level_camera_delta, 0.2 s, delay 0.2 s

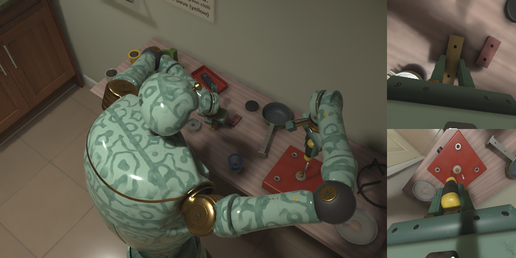R 318 1034 675, 1 100 0, -34 0 94, 28. L 39 1289 989, 15 93 35, 91 1 -42, 25. Base. Camera 1308, -3 81 59, 100 4 0

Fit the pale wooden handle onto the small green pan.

R500500500500500500473 L501465499500500500475 B500500500
